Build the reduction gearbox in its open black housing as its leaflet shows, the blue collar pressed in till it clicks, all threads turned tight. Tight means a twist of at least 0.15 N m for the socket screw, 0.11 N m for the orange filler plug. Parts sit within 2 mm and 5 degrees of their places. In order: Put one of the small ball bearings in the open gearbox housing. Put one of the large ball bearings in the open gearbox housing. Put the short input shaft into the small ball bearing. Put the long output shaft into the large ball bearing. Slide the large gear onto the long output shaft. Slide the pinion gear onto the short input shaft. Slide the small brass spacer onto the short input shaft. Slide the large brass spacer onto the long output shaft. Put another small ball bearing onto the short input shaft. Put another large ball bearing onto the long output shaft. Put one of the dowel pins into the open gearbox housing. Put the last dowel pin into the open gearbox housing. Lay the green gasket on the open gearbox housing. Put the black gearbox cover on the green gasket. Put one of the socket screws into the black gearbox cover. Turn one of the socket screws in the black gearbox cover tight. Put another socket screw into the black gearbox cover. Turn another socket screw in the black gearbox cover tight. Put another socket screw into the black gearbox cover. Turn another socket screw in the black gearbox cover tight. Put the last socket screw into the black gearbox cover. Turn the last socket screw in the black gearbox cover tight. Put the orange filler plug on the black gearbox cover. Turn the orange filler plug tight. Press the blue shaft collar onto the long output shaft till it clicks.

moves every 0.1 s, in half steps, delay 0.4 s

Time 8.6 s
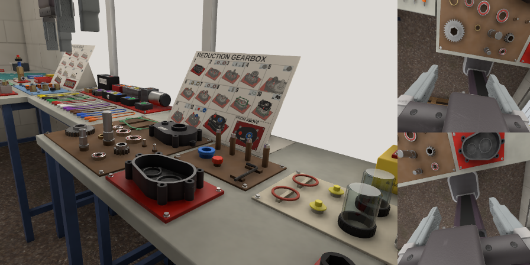C517 R450498382500600500569500428094e441386339 L410508448500600499569500427089e389393415

R569504434508480497500 L561536437502500499500
R576502427509478496500 L568542430
R578502423509478496500 L571544427
R580504423509478496500 L571542427
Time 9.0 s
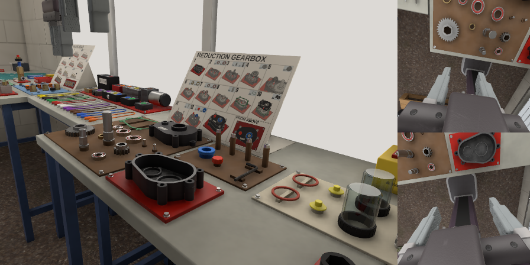C517 R459498375500600503575502434094e443385334 L417513441499600499569500427049e395395414

R580504423508478494500 L562538436
R580502423507478493500e521510478 L554532445
R580502423507476493500e532510482 L542524458
R578502423507478493500 L526516471
